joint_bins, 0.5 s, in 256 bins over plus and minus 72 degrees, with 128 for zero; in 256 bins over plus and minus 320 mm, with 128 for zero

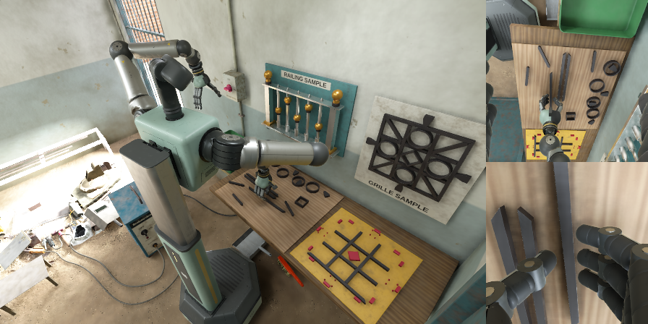R joints 70 40 -106 119 -71 -27 -4, 354 -167 53, 0 0 -100, -98 18 0, 18, tips 0 -19 145, 23 17 147, 0 17 146, -23 17 146. L joints -17 135 40 119 -64 45 -33, 444 246 488, 5 -18 -98, 98 -17 8, 126, tips 0 76 145, 23 -74 147, 0 -74 147, -23 -74 147. Torso joints 840. Base. Camera -403 -732 1058, 57 53 -63, 61 -78 -10

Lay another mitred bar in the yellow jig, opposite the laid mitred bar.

128 128 128 128 128 128 128 36 128 128 128 128 128 128 128 128 128 128 128 128 128 128 128 128 128 128 128 255 128 128 128 128 128 128 128 128 128 128 128 128 128 128 128 128
